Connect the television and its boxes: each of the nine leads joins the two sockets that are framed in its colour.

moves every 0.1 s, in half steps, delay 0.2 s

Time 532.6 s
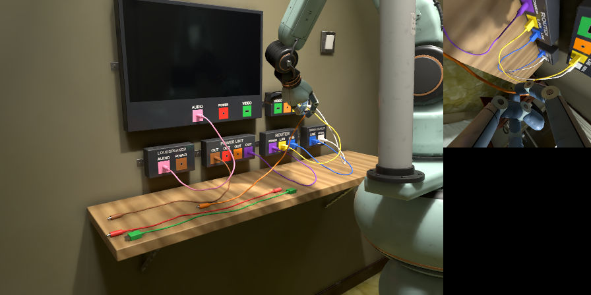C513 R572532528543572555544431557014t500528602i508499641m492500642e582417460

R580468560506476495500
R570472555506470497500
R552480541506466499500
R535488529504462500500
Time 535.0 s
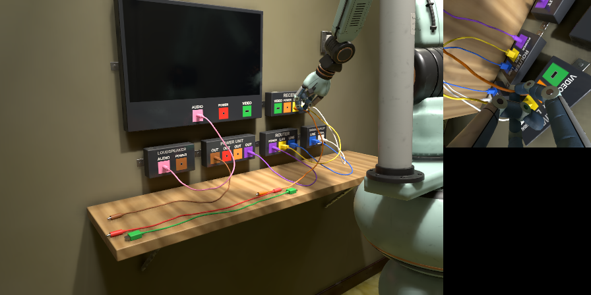C513 R572532556468581549455441567014t500528602i508499641m492500642e600416468

hold
hold
R500500502
R500502504
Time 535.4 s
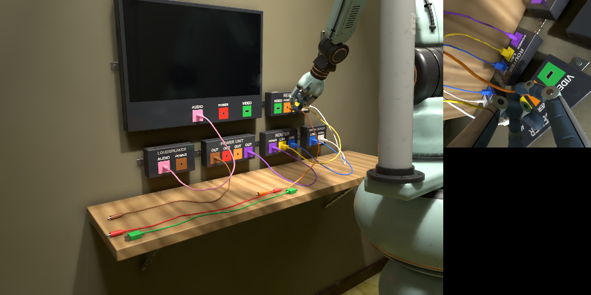C513 R570532559468581549454441567014t500528602i508499641m492500642e599417470

R503504508
R503504510
R501504510
R499502508
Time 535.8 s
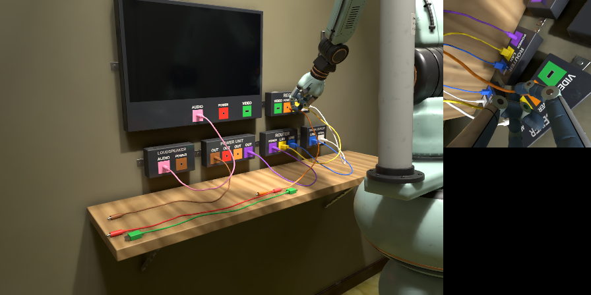C513 R570532560468581549455441567014t500528602i508499641m492500642e599418471

R496500504
R496500504
R497500506
R495500507
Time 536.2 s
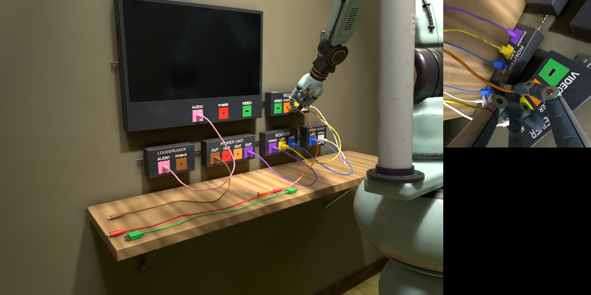C513 R570533562468581549455441567014t500528602i508499641m492500642e599418473

R500500500
hold
hold
hold
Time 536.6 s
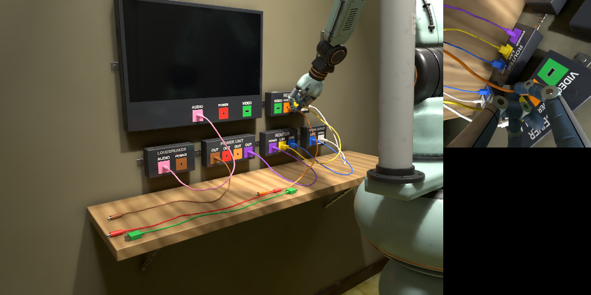C513 R570532562468581549455441567014t500528602i508498641m492498641e598419473

hold
hold
R498496502
R496494504
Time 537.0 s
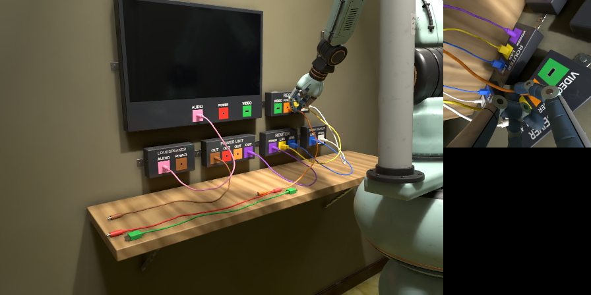C513 R570533562468581549455441567014t500528602i508498641m492498641e598419473

R498494502
R498492502
R498492502
R498494502
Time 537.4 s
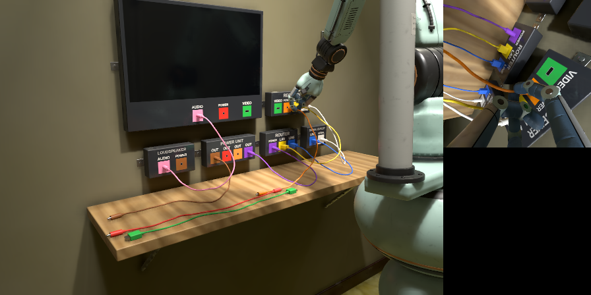C513 R570532562468581549454441567014t500528602i508498641m492498641e598418473

R496496500
R494500501
R498502504
R505502508
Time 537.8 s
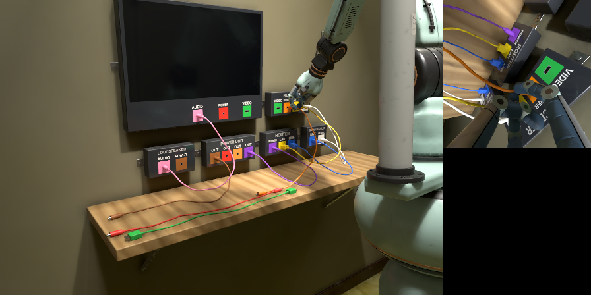C513 R569530562468581549455441567014t500528602i508497641m492498641e598418472

R501502508
R494502505
R492500505
hold
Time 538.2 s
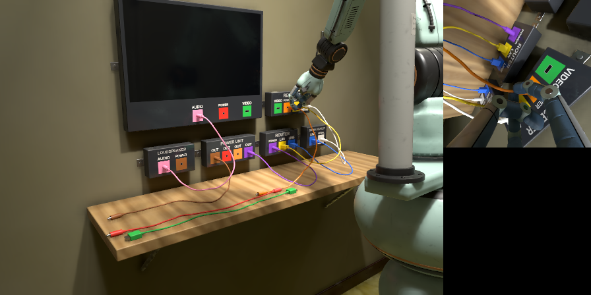C513 R570531563468581549454441567014t500528602i508496640m492497641e599418473

hold
Ri484502492m517502491
hold
hold
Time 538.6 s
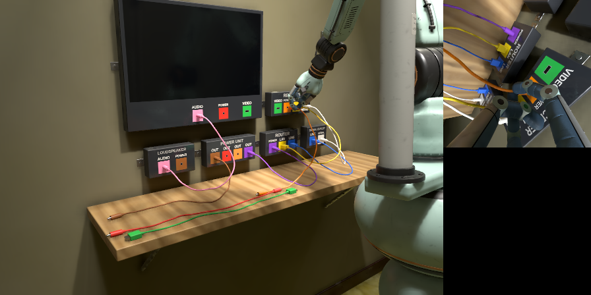C513 R569531563468581549455441567015t500528602i508495640m492496640e598418473

R500502498
R505502491
R503506492
R499508494
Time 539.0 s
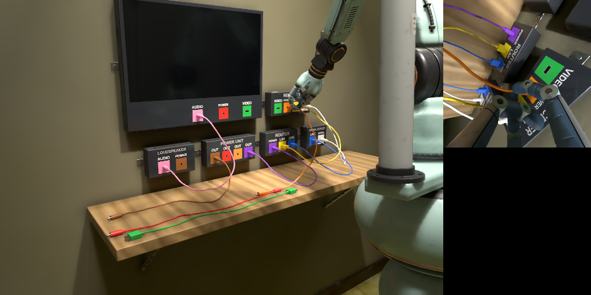C513 R569531563468581549455441567015t500528602i508496640m492497640e598418472

R498508496
R496508498
R496506502
R496502504
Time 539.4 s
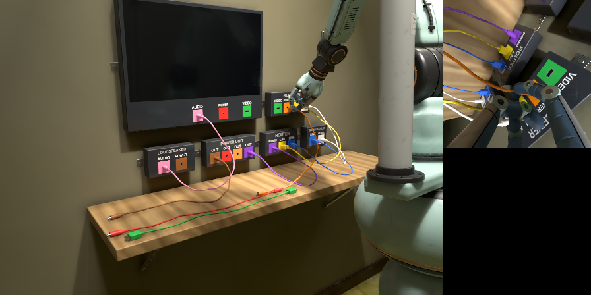C513 R569532561468581549455441567014t500528602i508498641m492498641e598418472

R496498504
R498494502
R498492502
R498494504
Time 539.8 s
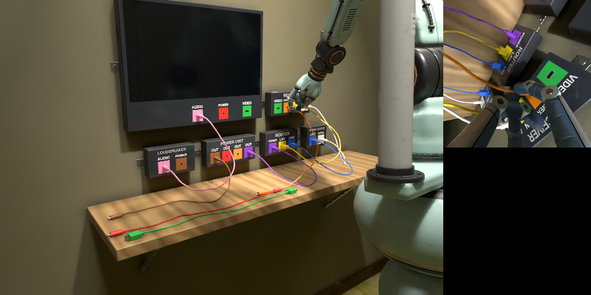C513 R569533562468581549454441567014t500528602i508498641m492498641e598419473

R498494504
R500492502
R498492502
R498494502
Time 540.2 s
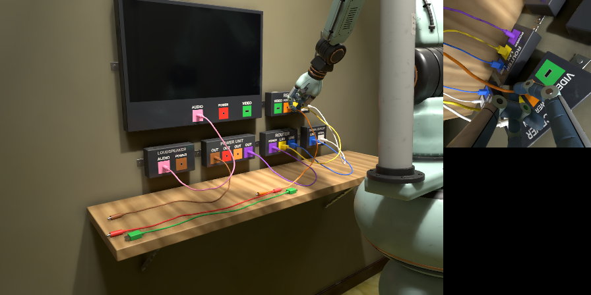C513 R569532562468581549454442567014t500528602i508497640m492498641e598418473

R496496500
R496500498
R500502502
R505502508
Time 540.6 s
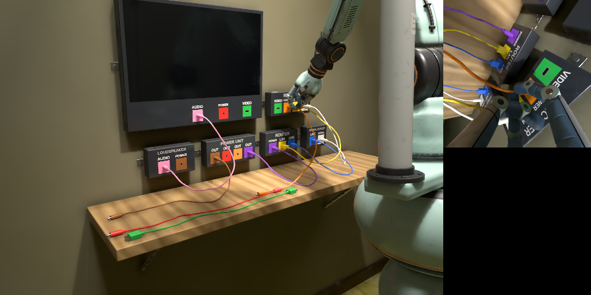C513 R568530562468581549455441567014t500528602i508497640m492498641e598418472

R503500506
R496500504
R494500503
R494500505
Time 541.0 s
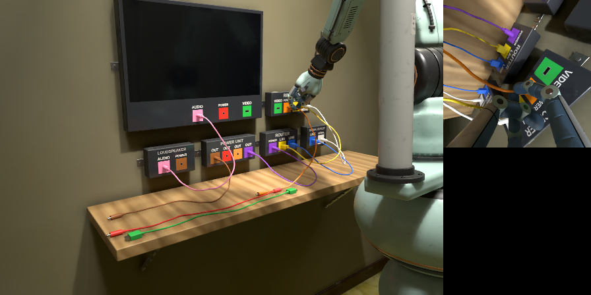C513 R569531562468581549454441567014t500528602i508497640m492498641e598418472

hold
hold
hold
R493502511502500504500
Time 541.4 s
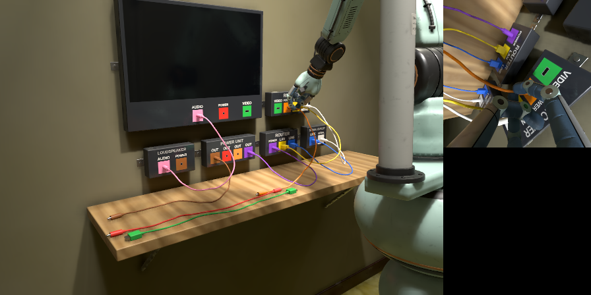C513 R568531563468581549454441567014t500528602i508497640m492497640e598418472

R488502517507500505500
R486500519509500505500
R484500522509500507500
R482500526509500507500
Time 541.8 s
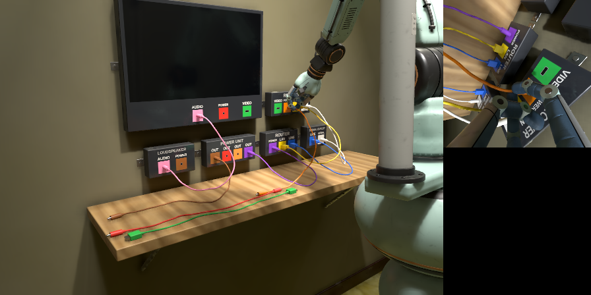C513 R567531564466579550456439566016t500528602i508494639m492494639e598419473

R482502526509500505500
R481502528511500507500
R479502532511500507500
R481504532
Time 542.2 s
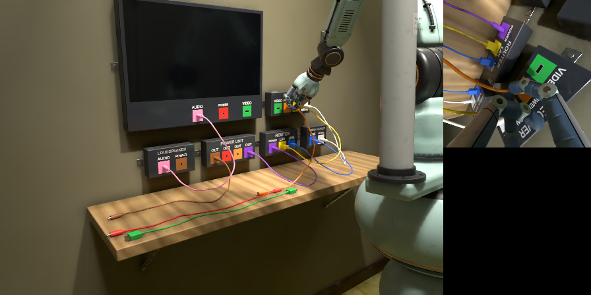C513 R566530566463575555458434562022t500528602i508488636m492488636e598420475

R482504526
R491506513
R502506498
R511508485502500502500
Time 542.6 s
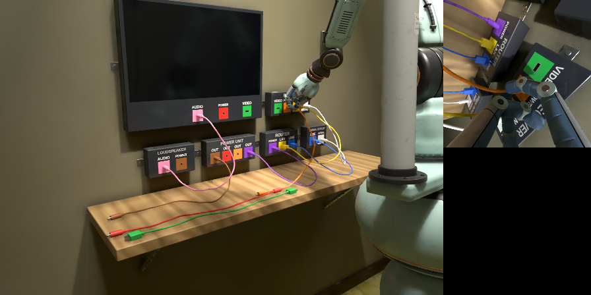C513 R565530567462572558460431560026t500528602i508484633m492484634e597420476

R514506481
R511504485i484504493
Ri483499490m518499489
Ri482496488m518496487
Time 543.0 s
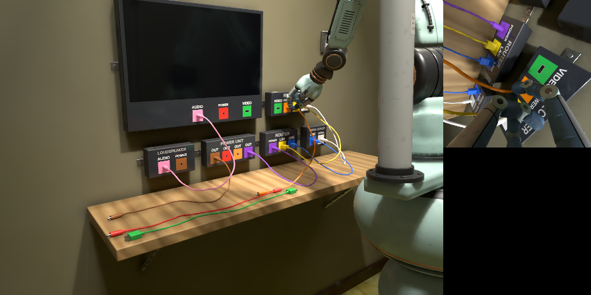C513 R567531564461571559460430559014t500528602i508496640m492497640e599419474

hold
Ri504504501m496504501
Ri510506499m490506499
Ri510506499m490506499
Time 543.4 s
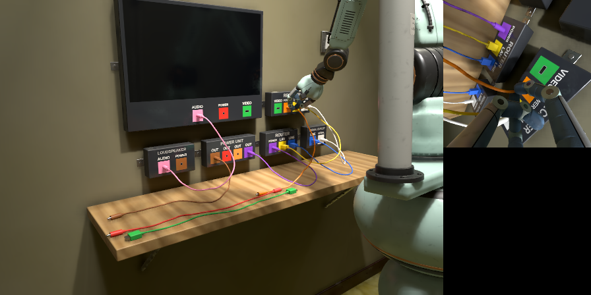C513 R568531563461571559460429559013t500528602i508499641m492499641e599419473

Ri512506499m488506499
Ri509508504m491507504
Ri504506506m496506506
Ri499504505m500504505
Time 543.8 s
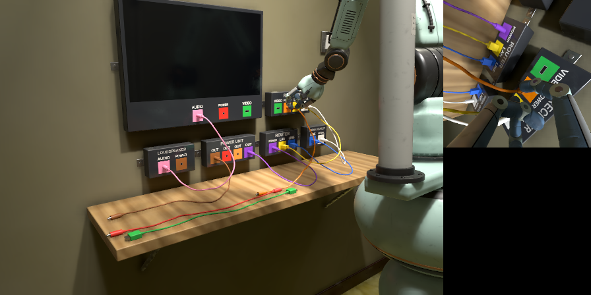C513 R568531562461571559460429559027t500528602i517505640m483505640e599418473

Ri498501503
Rm502500501
Ri499500501
hold
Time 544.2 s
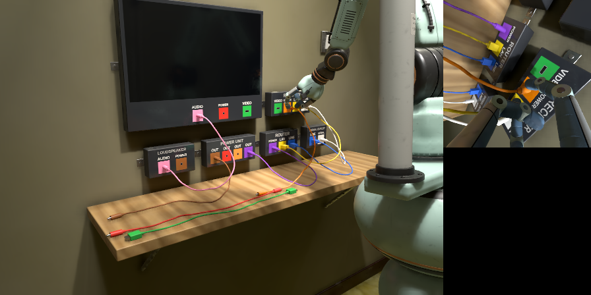C513 R568531563461571559460429559035t500528602i521511646m479511646e599418473

hold
R512490475500496500500
R519484448500492500500
R509492425498482498500
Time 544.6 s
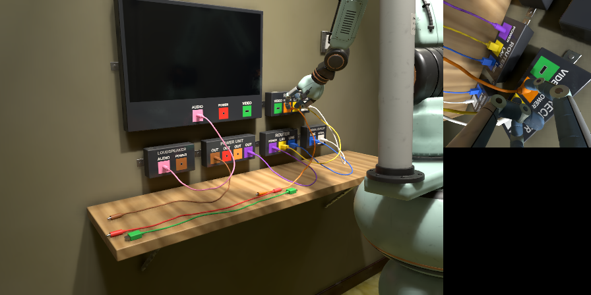C513 R568531563461571559460429559034t500528602i520511647m480511646e599418473

R487506415496470496500
R474520420493464495500
R465532431493462495500
R460540440496462496500
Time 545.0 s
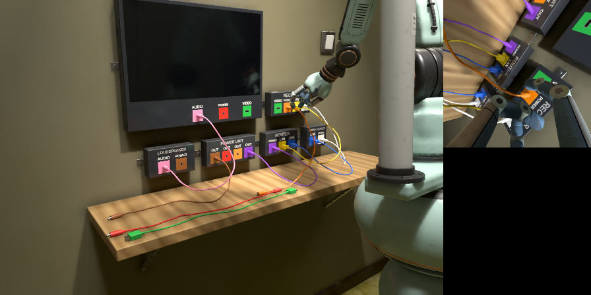C513 R569530547454572552452431554033t500528602i520511647m480511646e601414465

R460544444496462496500
R462546445495460494500
R465546447495460494500
R465548449496462496500
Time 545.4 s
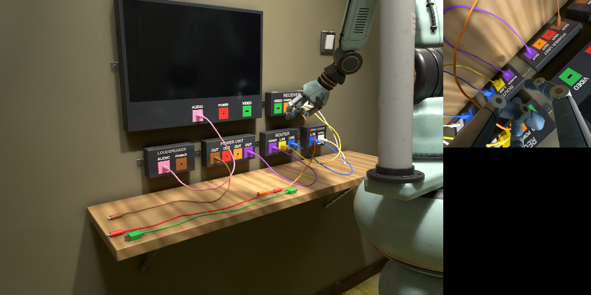C513 R561538533445576535436434540033t500528602i520511647m480511646e600416468

R467550453498462496500
R467550453500460496500
R467546455500462496500
R468544457498462496500
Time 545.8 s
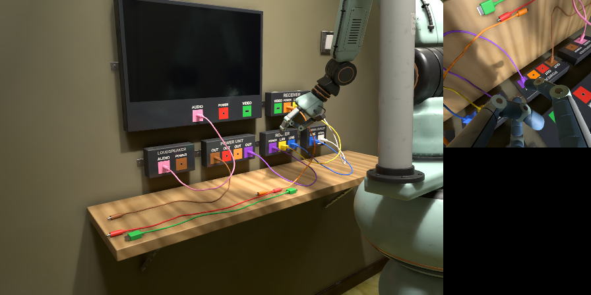C513 R553548521440578517424438521033t500528602i520511647m480511646e596420476

R468544457498462496500
R468540459500462496500
R466538459500462498500
R466540461500462498500
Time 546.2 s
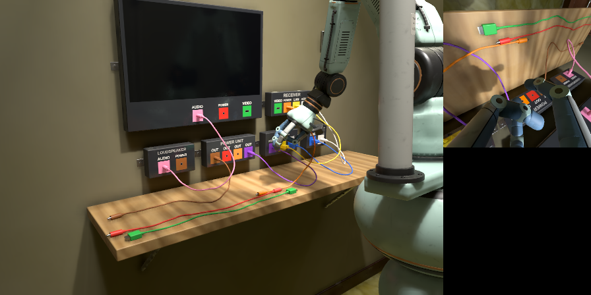C513 R546559511440580498420440498033t500528602i520511647m480511646e590427484

R466544461500462498500
R466552461502462498500
R468558465502464498500
R478560476500474500500
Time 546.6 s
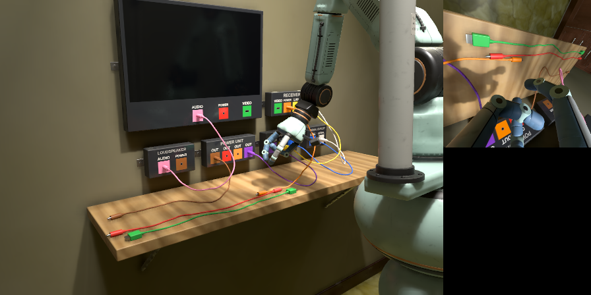C513 R538568502445581481423442474033t500528602i520511647m480511646e581434490

R487554487500486500500
R495530494
R500508498
hold
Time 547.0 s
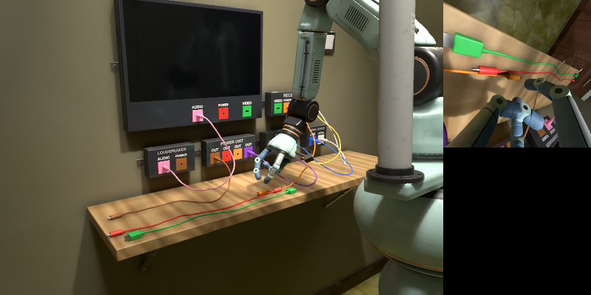C513 R533580496451582471429443459033t500528602i520511647m480511646e573445496

hold
hold
R496500498
R492500497
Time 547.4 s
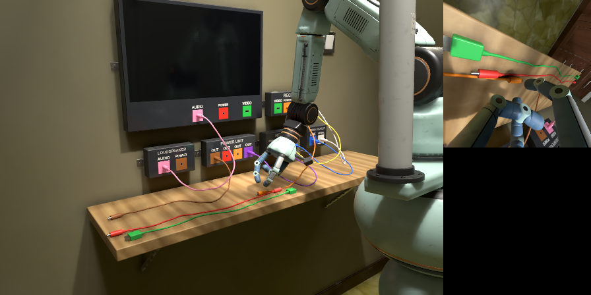C513 R533581496451582471429443459033t500528602i520511647m480511646e572446497

R488500497
R488500499500502500500
R490502497
R490502497500502500500
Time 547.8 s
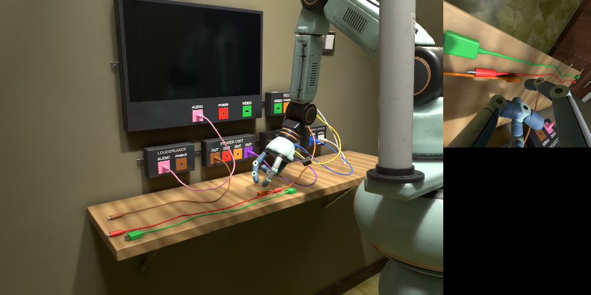C513 R531581495451582471429443459033t500528602i520511647m480511646e571446496

R488502497
R488502499500502500500
R490502499
R490502497500502500500
